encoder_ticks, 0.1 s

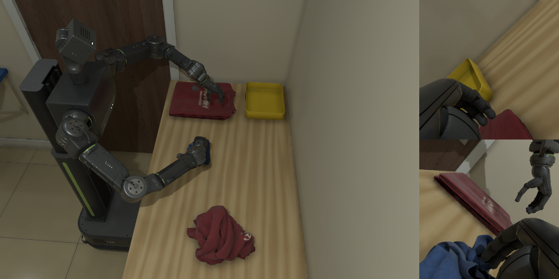R joints 56 30 -71 82 109 -46 -61, 517 13 55, 2 36 -93, 4 93 36, 28, tips 12 19 104, 18 59 105, 3 59 105, -11 59 102, -23 61 92. L joints 70 59 -74 104 52 -65 50, 576 264 133, 0 0 -100, -100 0 0, 37, tips 13 -15 104, 17 -64 105, 3 -64 105, -10 -64 103, -23 -67 91. Torso joints 706. Base. Camera 641 -968 1265, -5 65 -76, 100 8 1
2690,2392,1235,2984,3292,1521,1358,28,12,19,104,18,59,105,3,59,105,-11,59,102,-23,61,92,2843,2715,1206,3233,2641,1309,2614,37,13,-15,104,17,-64,105,3,-64,105,-10,-64,103,-23,-67,91,706,0,0,2048

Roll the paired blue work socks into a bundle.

2700,2440,1232,3037,3268,1539,1416,27,13,20,104,18,60,105,3,59,105,-11,59,102,-23,61,92,2843,2715,1206,3233,2640,1308,2614,37,13,-15,104,17,-64,105,3,-65,105,-11,-65,103,-23,-66,92,706,0,0,2048
